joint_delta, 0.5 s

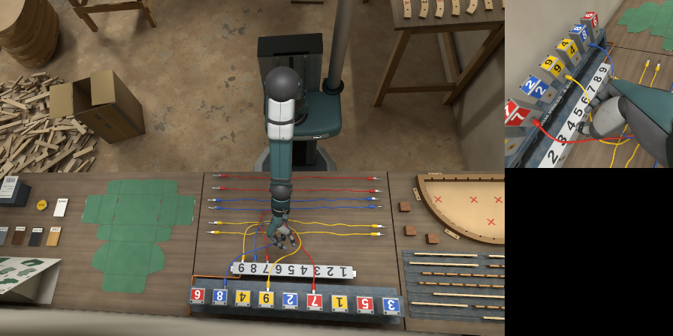R joints 4 22 129 -10 95, 587 -9 200, 59 55 -59, 26 -82 -52, 12, tips 15 27 124, 15 66 126, 7 44 74. Torso joints 700. Base. Camera 755 30 1388, -37 -14 -92, -5 99 -14

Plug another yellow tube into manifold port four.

R395485579411369501t500500500i500501499m500500500 B500500500
